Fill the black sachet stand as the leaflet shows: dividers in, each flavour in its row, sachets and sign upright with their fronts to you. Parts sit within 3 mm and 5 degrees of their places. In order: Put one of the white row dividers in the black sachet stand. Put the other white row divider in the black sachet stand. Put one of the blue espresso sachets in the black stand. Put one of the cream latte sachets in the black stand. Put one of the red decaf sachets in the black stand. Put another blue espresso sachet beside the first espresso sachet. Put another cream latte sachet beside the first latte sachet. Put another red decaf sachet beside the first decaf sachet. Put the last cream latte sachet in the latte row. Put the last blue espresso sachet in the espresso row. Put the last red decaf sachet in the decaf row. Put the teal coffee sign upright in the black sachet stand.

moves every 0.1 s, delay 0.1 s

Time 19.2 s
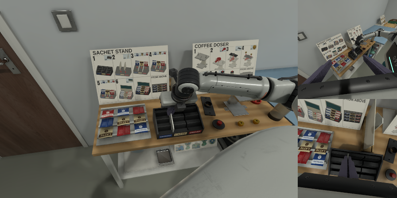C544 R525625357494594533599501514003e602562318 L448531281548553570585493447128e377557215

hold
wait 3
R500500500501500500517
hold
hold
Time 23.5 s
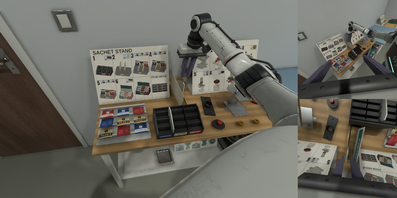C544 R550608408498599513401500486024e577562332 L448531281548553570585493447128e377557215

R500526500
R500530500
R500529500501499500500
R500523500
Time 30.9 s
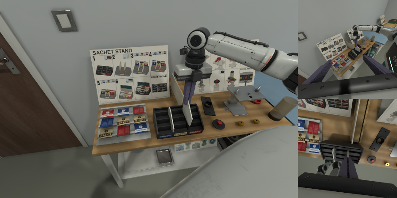C545 R542611359501599486599500514003e601551322 L448531281548553570585493447128e377557215

R500505501
R500505500
R500506500e501496500
R500506500e501496500
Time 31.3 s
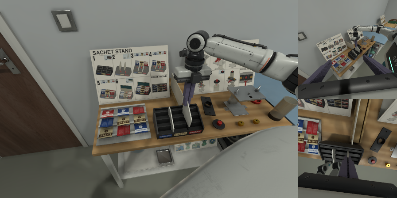C545 R542613359501599486599500514003e600551322 L448531281548553570585493447128e377557215

R500505501e501501499
R500505501
R500505500
R500506500
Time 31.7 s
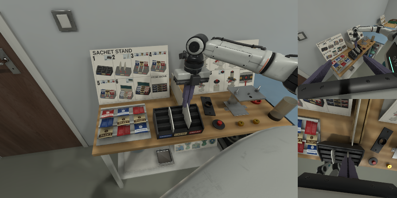C545 R542616359501599486599501514003e601551322 L448531281548553570585493447128e377557215

R500505500
R500505500
R500506500
R500506500
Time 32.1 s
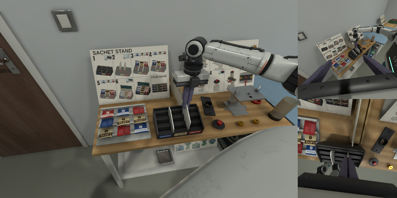C545 R542618359501599486599501514003e600552322 L448531281548553570585493447128e377557215

R500505500
R500505500
R500505500
R500505500
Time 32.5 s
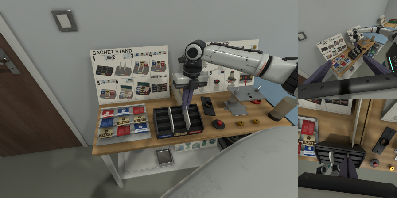C545 R542621359501599486599500514003e600552322 L448531281548553570585493447128e377557215

R499505500
R499506500
R500506500
R500505500
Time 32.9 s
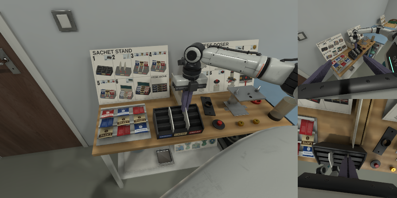C545 R542624359501599486599500514003e600553322 L448531281548553570585493447128e377557215

R500505500
R500505500
R500503500
hold
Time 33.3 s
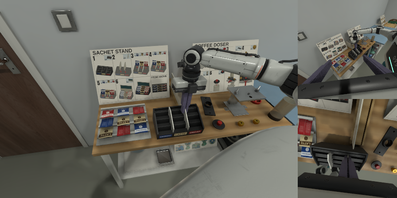C545 R542626359501599486599501514003e600554322 L448531281548553570585493447128e377557215

hold
R500501500500500500517
hold
hold
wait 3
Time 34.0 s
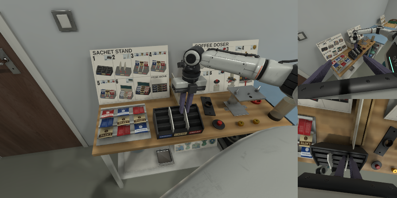C545 R542626359501599486599501514020e600554322 L448531281548553570585493447128e377557215

hold
hold
R501496500
R500488500
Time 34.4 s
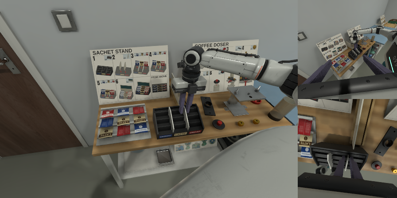C545 R542626359501599486599501514020e600554322 L448531281548553570585493447128e377557215

R496480498502497501500
R491475495505492502500
R483477492510484502503
R473484488515475502500
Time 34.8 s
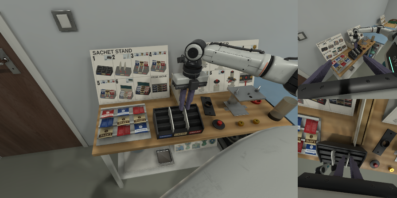C545 R540618358501600490598501520020e601552321 L448531281548553570585493447128e377557215

R464490483519468501500
R459493481522464499500
R458494480523463496500
R457494479524463493500
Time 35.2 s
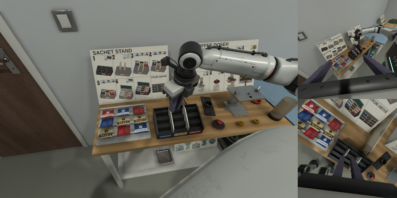C544 R525613351498598519578489561023e600552322 L448531281548553570585493447128e377557215

R458497480524465490500e461516520
R461502481524469488500e452520519
R465509483522473487500e448519516
R468516484519477487500e445510514
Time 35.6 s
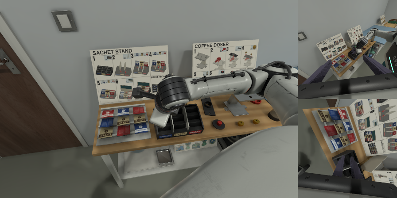C544 R507612342493585552533453582023e583560331 L448531281548553570585493447128e377557215

R473523487517481488500e445502511
R479530490514486489500e452503507
R486533495509491492500e466509500
R492532499505494495500
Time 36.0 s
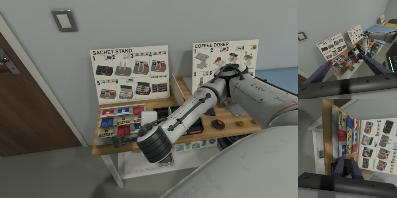C544 R495622337490570571498429570023e559563336 L448531281548553570585493447128e377556215

R496526501502497498500
R498516502
R499508501
R500503500
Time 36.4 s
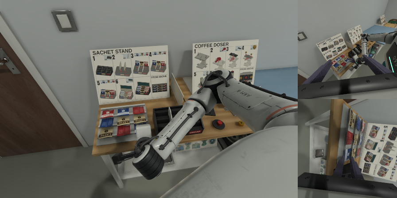C545 R492633337490566574491425566023e554568334 L448531281548553570585493447128e377557215

hold
hold
R500500500
R500502500
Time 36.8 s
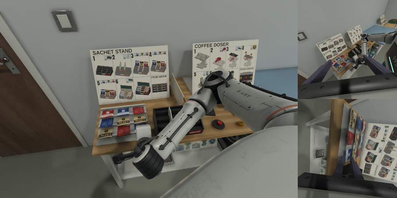C545 R492633337489567574491426566023e554568334 L448531281548553570585493447128e377557215

R500504501
R499508502
R498513504500499499500
R498513506
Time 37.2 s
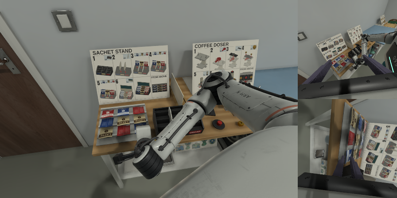C544 R492636338489567574491426566023e554569334 L448531281548553570585493447128e377557215

R498508508
R499502509
R499496509
R498492509
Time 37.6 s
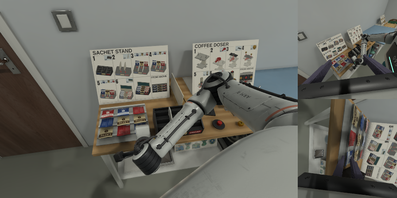C545 R491639341490567573490426566023e555569334 L448531281548553570585493447128e377557215

R498491509
R499492509
R499495508
R499498505
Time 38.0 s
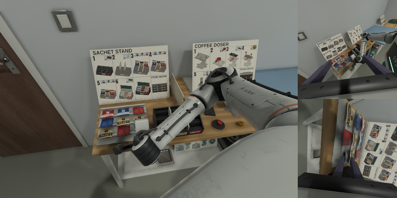C545 R490635345489567573490426566023e556566335 L448531281548553570585493447128e377557215

R500499503
R500499501
hold
R500500500500500500484
hold
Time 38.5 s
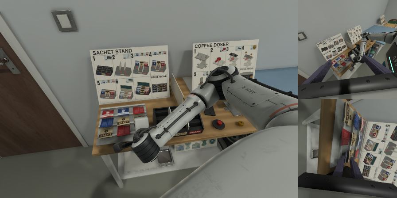C545 R490635346489567573490426566023e557565335 L448531281548553570585493447128e377557215

R500500500
hold
R500500500500500500497
hold
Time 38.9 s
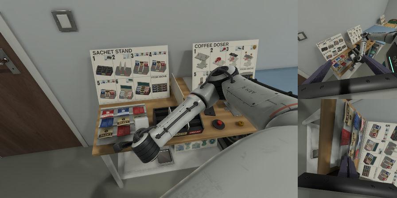C545 R490635346489567573490426566002e557565335 L448531281548553570585493447128e377557215

R500500500500500500505
hold
hold
hold
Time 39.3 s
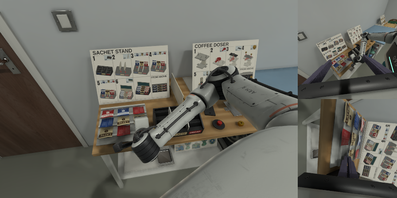C545 R490635346489567573490426566004e557565335 L448531281548553570585493447128e377557215

R500500500500500500497
hold
hold
R500497496500500500505
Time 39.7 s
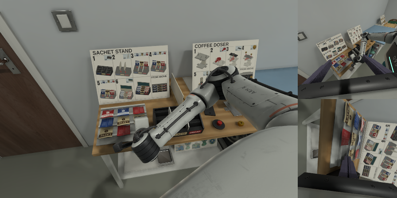C545 R490635346489567573490426566001e557565335 L448531281548553570585493447128e377557215

R501493492
R503486489499502502500
R504479487496506506500
R507470493491514513500
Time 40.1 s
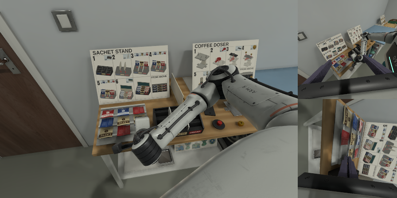C545 R491630342489568573494427568003e557564336 L448531281548553570585493447128e377557215

R509464501487523520500
R510461506484530523500
R510460508483533524500
R510464509483535523500
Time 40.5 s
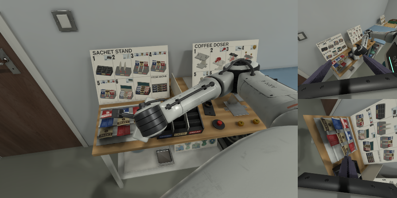C545 R495614343491579560542448574003e566559336 L448531281548553570585493447128e377557215

R511469509483537521500
R511476509483538518500
R510483509484539516500
R510491509484540515500
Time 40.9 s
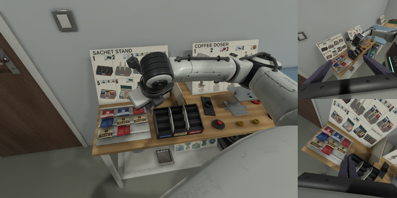C544 R500601347494591542589486544003e575555335 L448531281548553570585493447128e377557215

R510498508485541513500
R511502508485542510500
R511503508485542508500e503498499
R511503508486542505500e505493500
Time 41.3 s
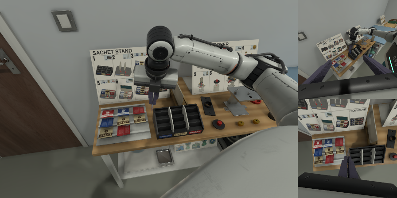C544 R504600350497598522598507482003e578556334 L448531281548553570585493447128e377557215

R510502508486543503500e501493501
R510502508487543501500e501494501
R511503508487543499500e498493502
R511503508488541497500e496496502
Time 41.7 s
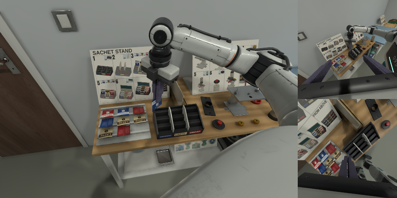C545 R509601354500600501565500424003e579553334 L448531281548553570585493447128e377557215

R510505508490536496500e497500501
R510509508492527496500
R509512508495518496500
R506511506498510498500
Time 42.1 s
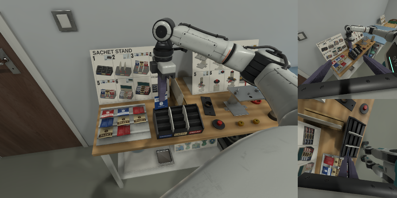C545 R514604357502599485520485403003e578552334 L448531281548553570585493447128e377557215

R504508504
R502504502
R501502501500500500500
hold
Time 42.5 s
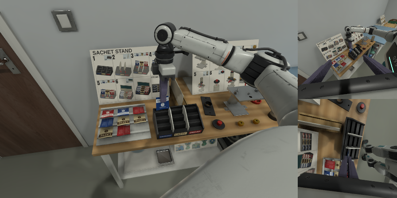C544 R515607359502599483515483402003e579553334 L448531281548553570585493447128e377557215

hold
hold
hold
hold
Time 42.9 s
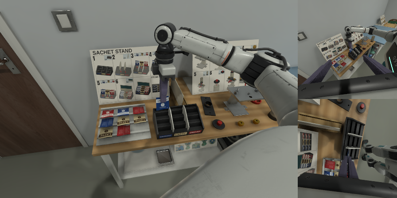C545 R515607359502599483515483402003e579553334 L448531281548553570585493447128e377557215

hold
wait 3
R500499500499500501500
R500500500499501503500
R500504500499501504500
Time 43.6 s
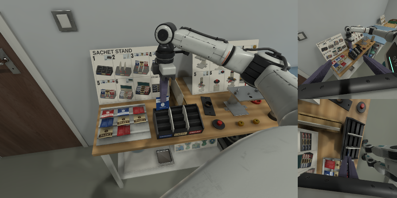C545 R515607359501598483515483403003e579553334 L448531281548553570585493447128e377557215

R500508500499501505500
R500515500
R500521500
R500522499
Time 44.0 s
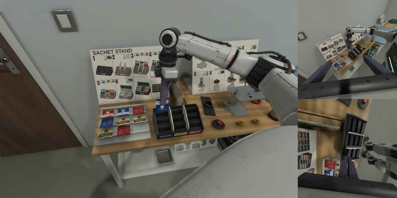C544 R515612359496598482514483403003e582555332 L448531281548553570585493447128e377557215

R500519498
R501517498
R501514498
R500511499
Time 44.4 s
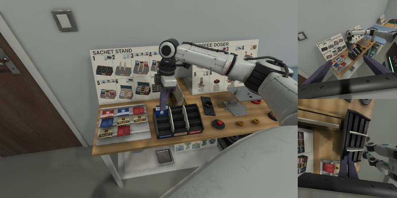C544 R516621358496598482514482403003e582558331 L448531281548553570585493447128e377557215

R500507499
hold
R500501500
hold
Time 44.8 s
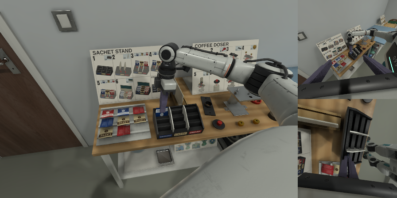C545 R516623358496598482514483403003e583559331 L448531281548553570585493447128e377557215

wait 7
R500500500500500500511
hold
hold
hold
hold
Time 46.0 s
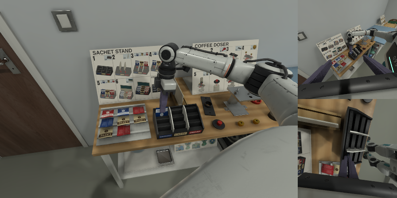C545 R516623358496598482514483403013e583559331 L448531281548553570585493447128e377557215

hold
hold
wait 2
R499494500
R498487501501500500508
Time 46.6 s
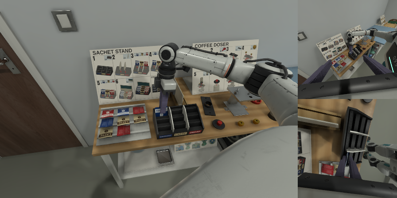C545 R516623358496598482514482403014e583559331 L448531281548553570585493447128e377557215

R491482499505500501500
R483480495509500501500
R472486490513500501500
R463494484516500501500
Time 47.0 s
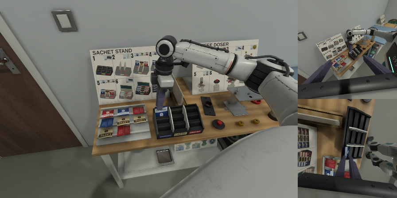C544 R510615357495600492514493401020e582557332 L448531281548553570585493447128e376557215

R458501481518501501500e478504507
R456505480520501502500
R456508480520500502500
R456510480519500502500
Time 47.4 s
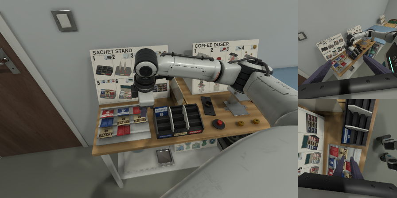C545 R491616348493597521513522403022e572559335 L448531281548553570585493447128e377556215

R456511480519501502500
R456512479519501502500
R456511479520500502500
R457510479520500502500
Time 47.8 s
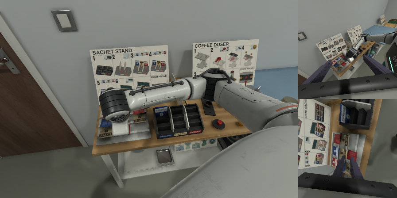C545 R471621339491587549512550414022e550567335 L448531281548553570585493447128e377556215

R460511481518500502500
R465513484516500502500e454510479
R474516490512500502500
R483518496507500501500
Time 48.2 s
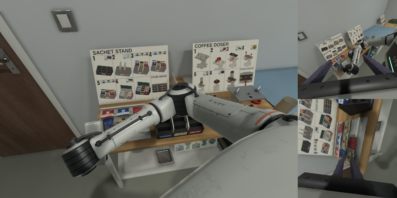C545 R454627332490570571510571431022e525573327 L448531281548553570585493447128e377556215

R492516500
R498512502
R500507502500499500500
hold
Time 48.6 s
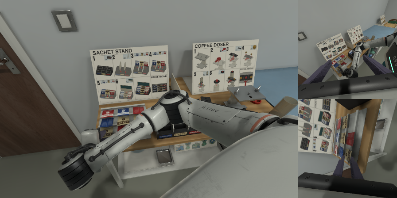C545 R451633332490567574509574434022e520576322 L448531281548553570585493447128e377557215

hold
R500503500
R500506500
R500511500
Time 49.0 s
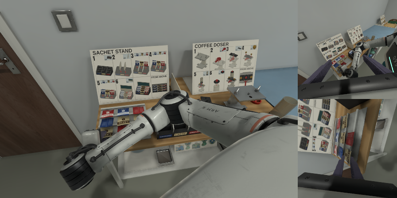C544 R451634332490567574510574434022e521577322 L448531281548553570585493447128e377557215

R500514501500500501500
R500511504
R499506508
R498500509
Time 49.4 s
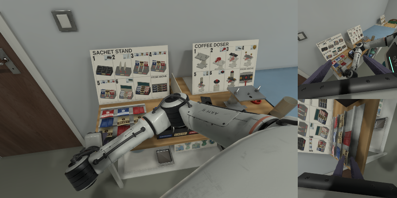C545 R451639333489567574509574434022e521579321 L448531281548553570585493447128e377557215

R499494509
R499491509
R499491509
R498494508
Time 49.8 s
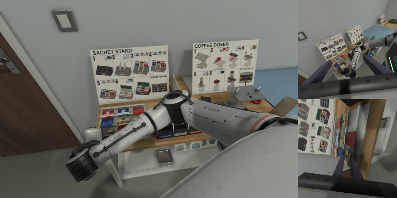C544 R450636337489567574509574434022e522577323 L448531281548553570585493447128e377557215

R498496507
hold
hold
R500500500500500500484
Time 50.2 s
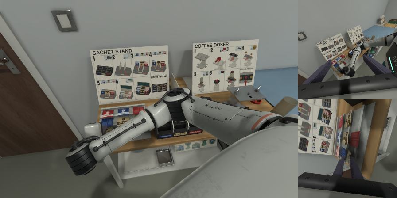C545 R450635340489567574509574434022e523576324 L448531281548553570585493447128e377557215

hold
hold
hold
hold
R501500500500500500497
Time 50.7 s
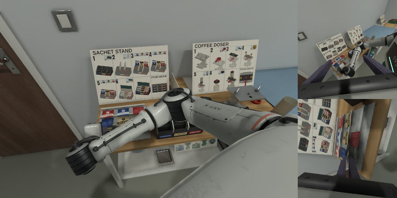C545 R450635340489567574509574434003e523576324 L448531281548553570585493447128e377557215

hold
R500500500500500500505
hold
hold
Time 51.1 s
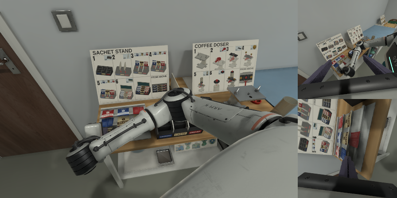C545 R450635340489567574509574434001e523576324 L448531281548553570585493447128e377557215

hold
hold
hold
hold
R501497497
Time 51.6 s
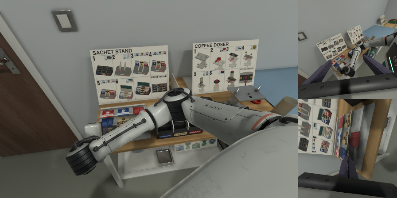C545 R450635340489567574509574434003e523576324 L448531281548553570585493447128e377557215

R502493493
R504487489499502502500
R509483487497505505500e503496504
R519481495491514512500
